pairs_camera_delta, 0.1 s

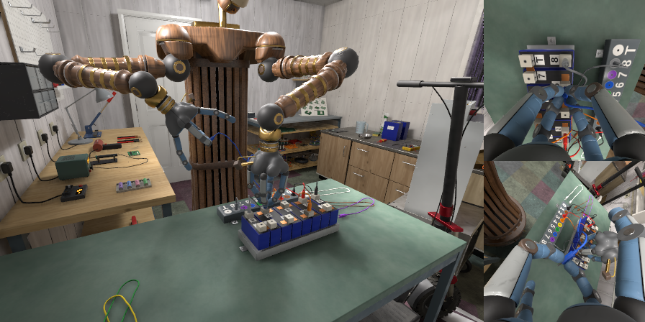R -114 -64 845, 67 61 42, 29 31 -91, 6, tips 0 -13 162, 115 0 177, 0 13 162, -116 0 177. L 84 134 804, -1 95 32, -95 -11 30, 8, tips 0 16 179, 13 -1 180, 1 -12 179, -14 0 180. Base. Camera 529, 1 -94 -33

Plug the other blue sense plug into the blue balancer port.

R: position x=+0 y=+0 z=+0 grip=-6 thumb thumb_x=+0 thumb_y=+8 thumb_z=-7 index index_x=+0 index_y=+0 index_z=+0 middle middle_x=+0 middle_y=-14 middle_z=-11 ring ring_x=-1 ring_y=+0 ring_z=-1 | L: position x=+1 y=+0 z=+1 rotation rx=+0.1 ry=+0.0 rz=-0.1 grip=+2 thumb thumb_x=+0 thumb_y=+2 thumb_z=+0 index index_x=+0 index_y=+0 index_z=+0 middle middle_x=+0 middle_y=+0 middle_z=+0 ring ring_x=-2 ring_y=+0 ring_z=+0 | base forward=+0 left=+0 turn_left=+0.0
